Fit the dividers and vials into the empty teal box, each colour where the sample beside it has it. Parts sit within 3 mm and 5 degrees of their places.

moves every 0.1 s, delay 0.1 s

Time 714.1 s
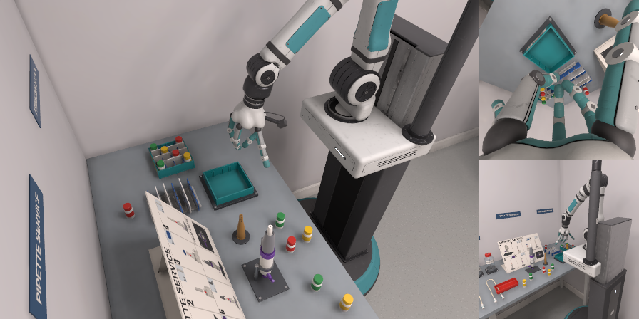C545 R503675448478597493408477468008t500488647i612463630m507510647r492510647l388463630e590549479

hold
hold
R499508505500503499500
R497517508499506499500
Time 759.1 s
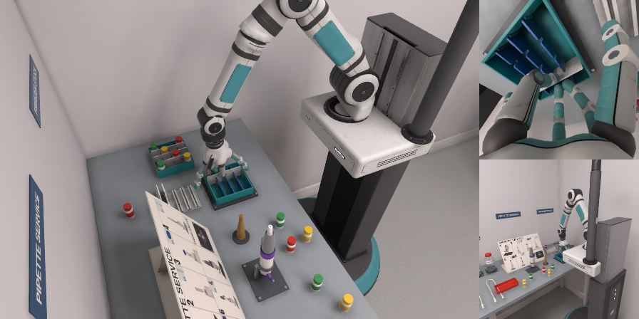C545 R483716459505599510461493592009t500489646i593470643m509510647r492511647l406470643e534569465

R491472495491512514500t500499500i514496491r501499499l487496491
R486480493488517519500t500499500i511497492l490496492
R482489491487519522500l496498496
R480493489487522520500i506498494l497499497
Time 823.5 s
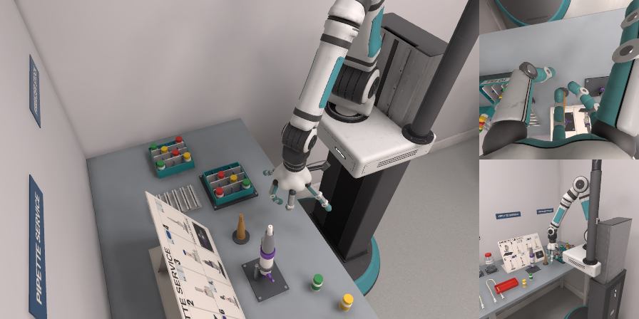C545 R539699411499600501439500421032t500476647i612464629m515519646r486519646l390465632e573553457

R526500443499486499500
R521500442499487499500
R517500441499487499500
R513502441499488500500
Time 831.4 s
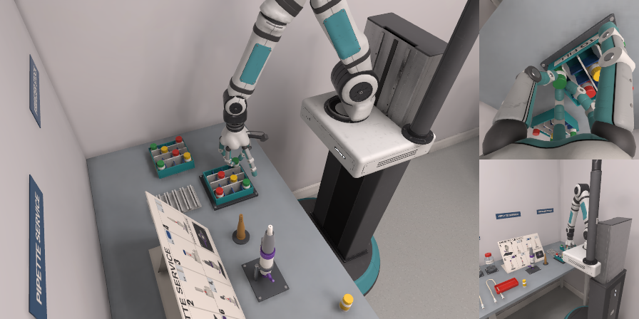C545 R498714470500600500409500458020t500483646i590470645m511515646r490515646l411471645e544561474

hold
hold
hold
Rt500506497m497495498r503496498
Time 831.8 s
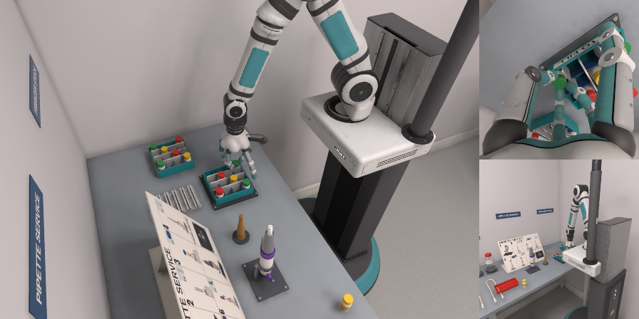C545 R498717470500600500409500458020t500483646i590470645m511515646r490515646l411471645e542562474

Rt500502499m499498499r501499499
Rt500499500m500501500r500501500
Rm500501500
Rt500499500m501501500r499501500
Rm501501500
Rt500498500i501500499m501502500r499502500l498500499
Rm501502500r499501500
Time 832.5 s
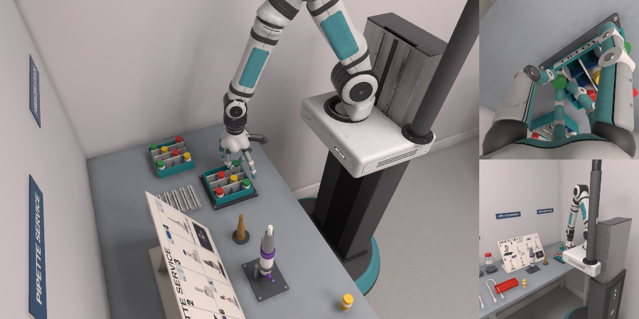C545 R498717470500600500409500458027t500479647i591470644m513518646r488518646l409471644e542562474

Rm501502500
Rm501502500
R501497501t500499500m502503501r499501500
R501487501t500498500
R503477497t500497500i509497495m501501500r499502500l491497495
R512474483500495500500i516495490r499501500l485495491
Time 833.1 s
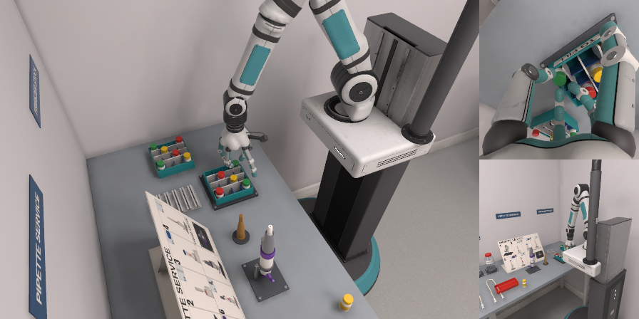C545 R498711469500600500409500458031t500477647i593470643m514520646r487519646l407470643e547559474

R522475467500490500500i515495490r499501500
R528480457500487500500i512496491l488496491
R531485453500485499500i508498494l491497493
R532489452499485499500l494498495
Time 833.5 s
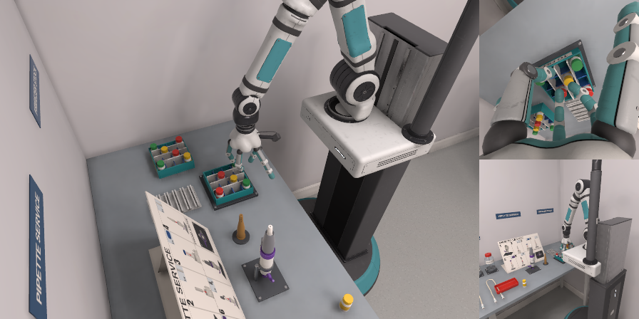C545 R509702451500600501419500442032t500476647i611464631m514520646r486520646l391465632e561554469

R532492451499485499500i502499498l496499497
R533495451499484500500
R532496450499484500500i502499498
R532497450499485499500
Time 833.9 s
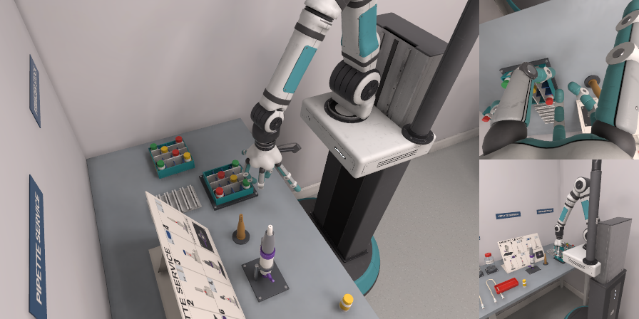C545 R521700432499600501432500426032t500476647i612463630m514520646r486520646l387464629e567553465

R532499451499485499500i501500499
R533500451499484499500
R533500450499484499500
R532500450499485499500
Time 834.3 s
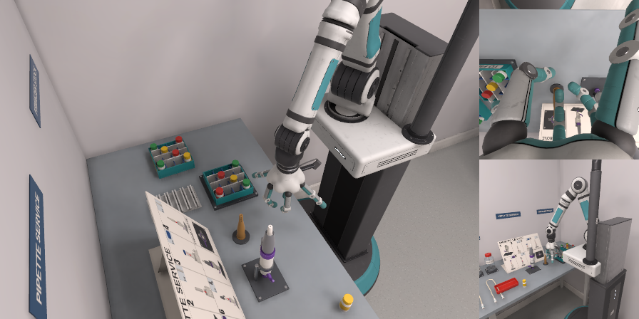C545 R535699409499600501452500412032t500476647i613463629m514520646r486520646l387464629e571554457

R532500450499485499500
R532500450499485499500
R532500450499484499500
R532499451499484500500
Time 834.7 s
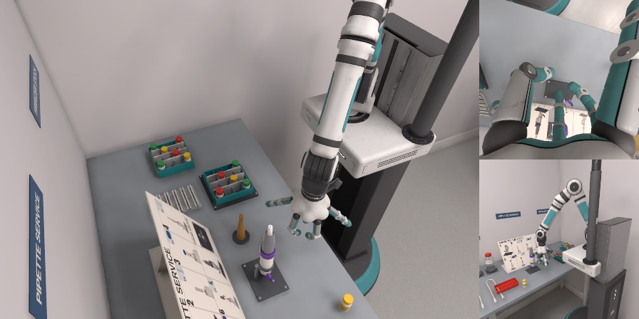C545 R548700386500600501473501404032t500476647i613463629m514520646r486520646l387464629e573557446

R532499451499485500500
R532500450499485499500
R532501451500485499500
R530503453500485499500
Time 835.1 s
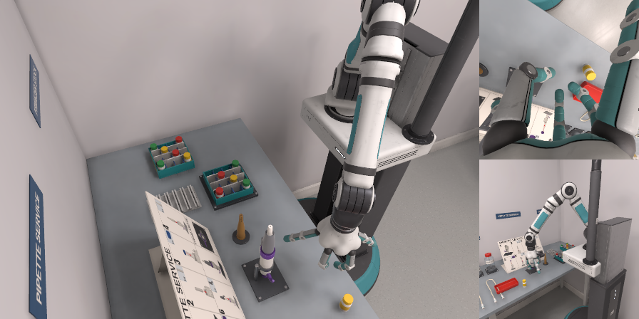C545 R562700363500600501496500400032t500476647i613463629m514520646r486520646l387464629e577562433

R527506458499487500500
R519511472499491500500
R510515487499495499500
R503512496
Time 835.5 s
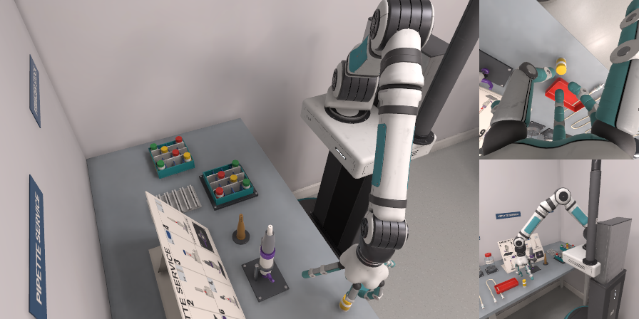C545 R572705347500600501514501401032t500476647i613463629m514520646r486520646l387464629e581571420

R500507500
R500503501
hold
hold
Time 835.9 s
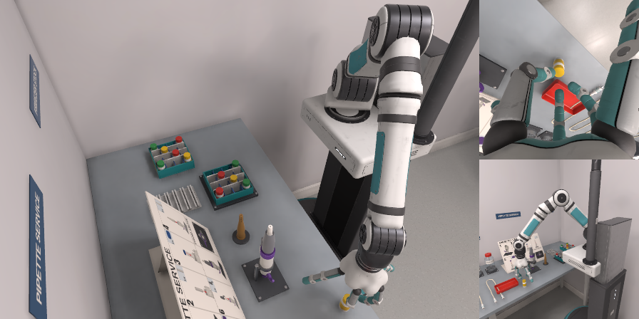C545 R572707346500600500514500401032t500476647i613463629m514520646r486520646l387464629e581572419

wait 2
R499511501
R499523500
R499524500
R499518500t500502500r500499500
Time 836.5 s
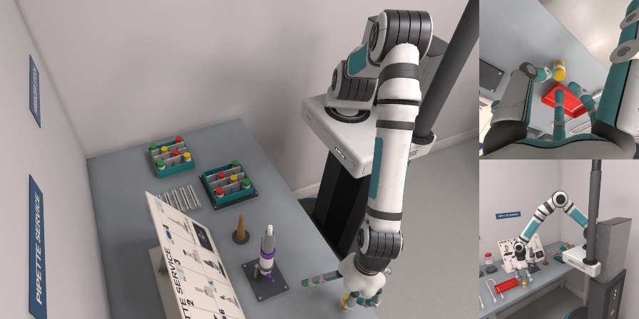C545 R572712346500600500514500401032t500476647i613463629m514520646r486520646l387464629e580575416

R500510501t500505500m498497500r502496500
Rt500505500
Rt500505500r503496500
Rt500505500m498497500r503496500
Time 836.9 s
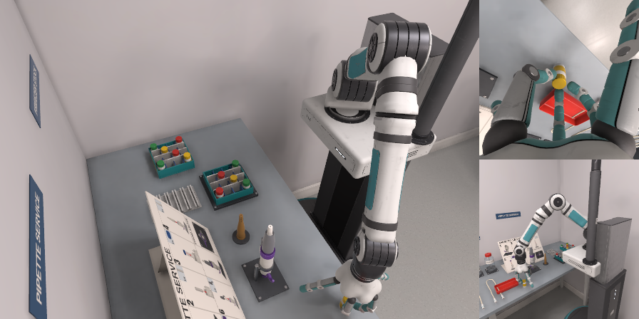C545 R572718346500600500514500401026t500480647i613463629m513518646r487517646l387464629e580578413

Rt500505500m498497501r503496500
Rt500500499r500500499
Rt500504498i499500501m499499499r502497498l501500500
Rt500508496i496501504m497496497r504495497l503500502
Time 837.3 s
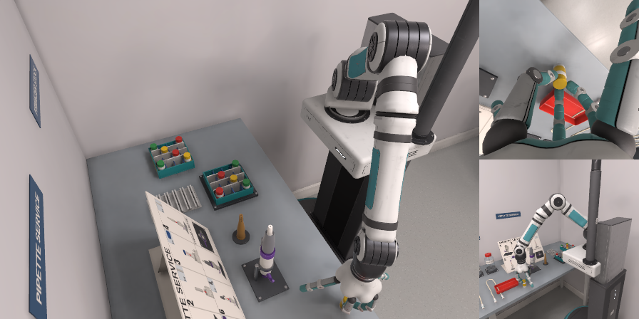C545 R572718346500600500514500401022t500482647i613463629m512516648r489516647l387464629e580578413

Ri494502505l506501505
Rt500506497i493502506m497496497l506502505
Ri494502505l506502505
R500496502i494502505l506502505
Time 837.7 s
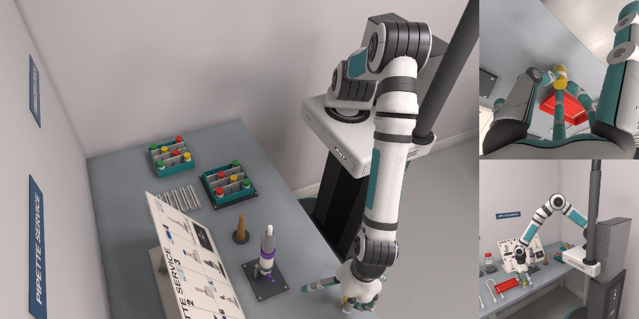C545 R572718346500600500514500401021t500484647i607465634m512517647r489516647l392465633e580578413

R499486504500501500500i494502505l506502504
R497476510500502500500l506502504
R493471527500506500500i498501501l506502504
R489470544500510500500l507502504
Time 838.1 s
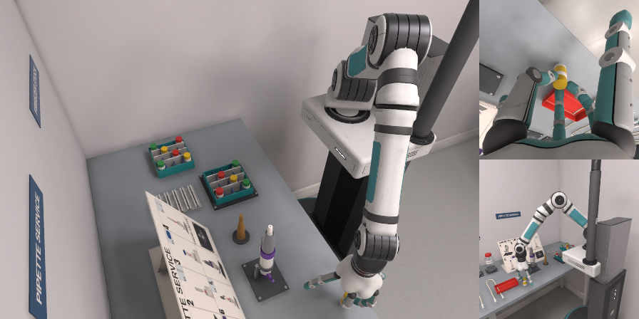C545 R571712348500600500513500401021t500483647i601467639m512516646r489516647l400467639e580574417

R486473553500512500500l507502504
R483477557500513500500t500507496r503494496
R479481557500514500500t500508496i503499498m496495497r504493496l505502502
R474484556501515501500m495494497
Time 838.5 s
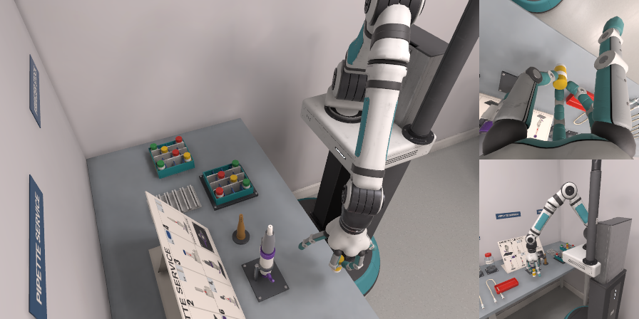C545 R566701370500600499495499400021t500484647i596469642m512516646r489515647l407470643e579560436

R469488555501515501500t500508496
R466491554501515500500l501500501
R462495551501516500500
R459498549501516500500
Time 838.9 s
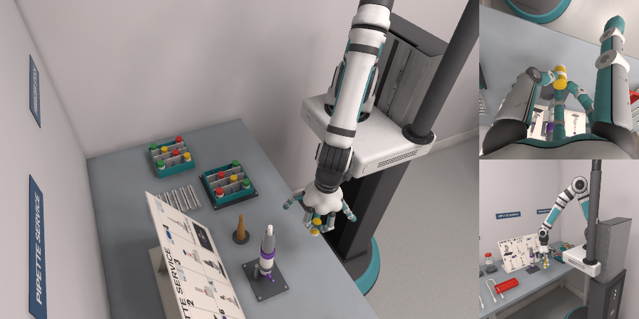C545 R553695394500600499472499404020t500484647i597468642m511516646r489515646l410471645e578553454

R458499549501516500500
R457499549501516501500
R457500548501516501500
R456500548501516501500
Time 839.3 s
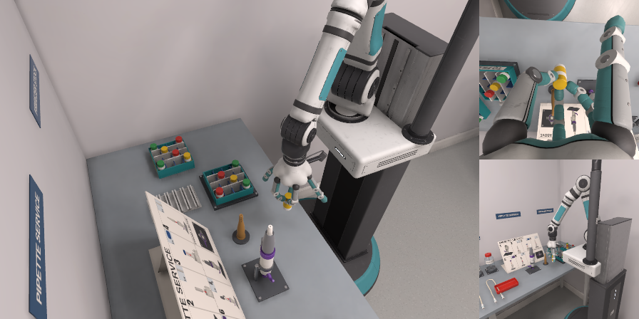C545 R535695416501600499450500414020t500484647i597468642m511516646r489515646l411471645e576551464

R455500547501516501500
R453499545501516501500
R450499541501515500500
R447500538501515500500
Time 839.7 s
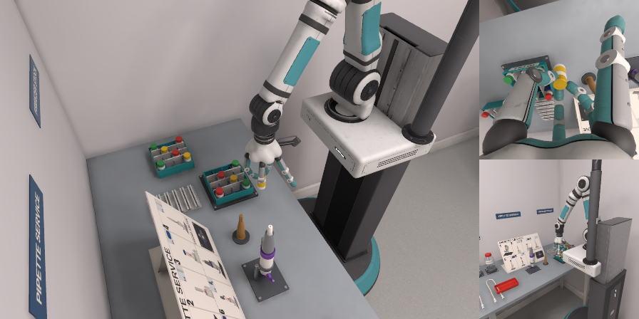C545 R516695437500600499430500429020t500484647i597468642m511516646r489515646l411471645e570552468

R444500534501515501500
R443500531501515501500
R443502527501514501500
R446504522501513501500
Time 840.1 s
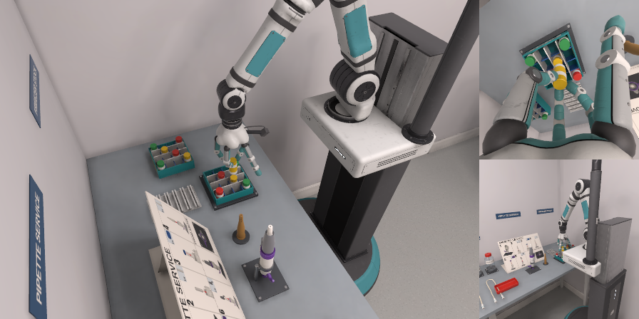C545 R490695454501600499414500449020t500484647i597468642m511516646r489515646l411471645e553557470

R459509516500509501500
R475513510500506501500
R489512505
R498508502t500505497m497496497r503496498
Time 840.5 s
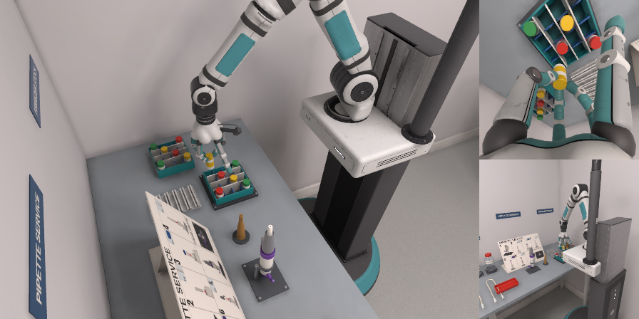C545 R475699460501600499409500460020t500484647i597468642m511516646r489515646l411471645e544561471

R500504500l499500499
Ri503499498
hold
hold
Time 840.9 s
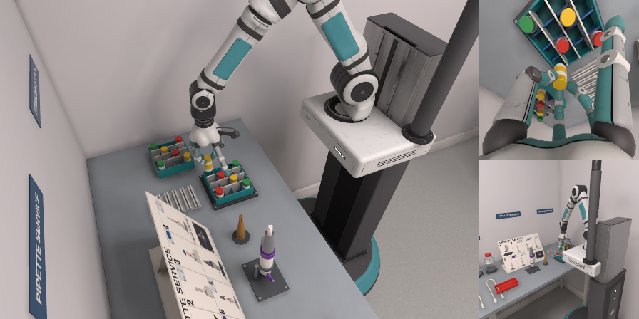C545 R474701460500600500408500460021t500483646i598468641m511516646r489515647l411471645e542563471

hold
R501505502
R501511502
R501512502
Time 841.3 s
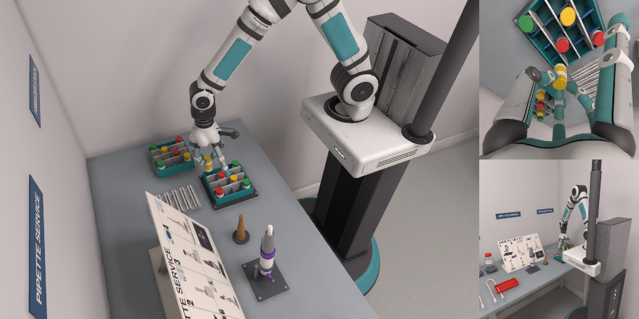C545 R474702460500600500408500460021t500483646i600467640m511516646r489515647l410471644e541563471

R501510501
R501510501
R501511501
R500513501
